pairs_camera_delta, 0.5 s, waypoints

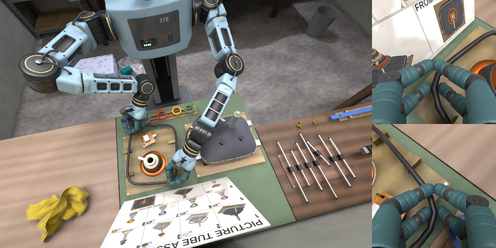R -244 28 747, -38 82 43, -81 -52 27, 0, tips 19 -7 130, 19 6 130, -19 11 132, -19 -12 131. L -51 213 651, -47 82 32, -81 -55 21, 0, tips 19 6 130, 19 -7 130, -19 -11 131, -19 12 131. Base. Camera 723, -2 -44 -90

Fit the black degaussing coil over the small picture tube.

R: position x=-6 y=-26 z=-132 rotation rx=-5.4 ry=-5.9 rz=-14.8 thumb thumb_x=+0 thumb_y=+2 thumb_z=-1 index index_x=+0 index_y=-3 index_z=-1 middle middle_x=+0 middle_y=-7 middle_z=-3 ring ring_x=+0 ring_y=+5 ring_z=-2 | L: position x=+42 y=-90 z=-121 rotation rx=-2.7 ry=-5.4 rz=-15.0 thumb thumb_x=+0 thumb_y=-2 thumb_z=-1 index index_x=+0 index_y=+3 index_z=-1 middle middle_x=+0 middle_y=+7 middle_z=-2 ring ring_x=+0 ring_y=-5 ring_z=-2
